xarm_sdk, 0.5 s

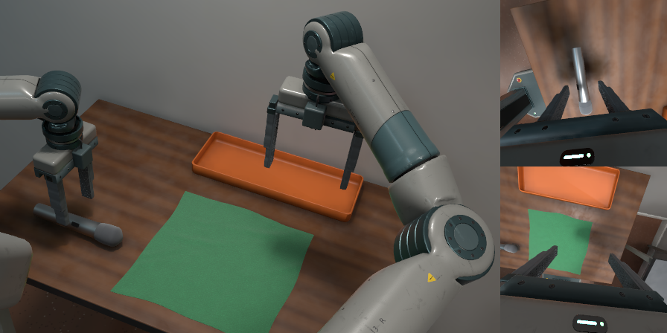R 669 -201 240, 0 0 -100, 0 -100 0, 128. L 575 225 67, 0 0 -100, 100 -6 0, 72. Camera -109 -301 909, 73 19 -66, 32 -94 8
right.set_servo_cartesian([668.9, -200.5, 240.2, 180.0, 0.1, 0.0])
right.set_gripper_position(850)
left.set_servo_cartesian([574.5, 225.4, 66.8, -179.8, 0.1, 86.6])
left.set_gripper_position(480)

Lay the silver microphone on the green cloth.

right.set_servo_cartesian([668.9, -200.3, 240.2, 180.0, 0.1, 0.0])
left.set_servo_cartesian([568.1, 226.5, 22.4, -179.8, 0.1, 85.9])
